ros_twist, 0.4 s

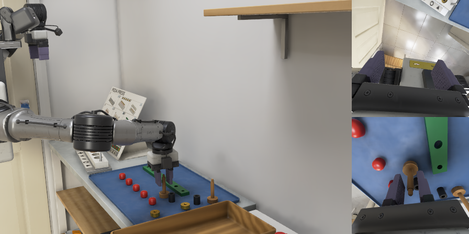R 480 -470 64, 0 0 -100, 96 -28 0, 28. L 309 140 468, 0 0 -100, 0 -100 0, 94. Base. Camera -292 -1592 596, 58 78 -22, 80 -60 -3

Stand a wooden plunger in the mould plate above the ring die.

right_twist: {linear: {x: 0.000, y: 0.000, z: 0.000}, angular: {x: 0.00, y: 0.00, z: 0.01}}
right_gripper: {position: 0.000}
left_twist: {linear: {x: 0.000, y: 0.000, z: 0.000}, angular: {x: 0.00, y: 0.00, z: 0.00}}
left_gripper: {position: 0.094}
cmd_vel: {linear: {x: 0.000, y: 0.000}, angular: {z: 0.000}}
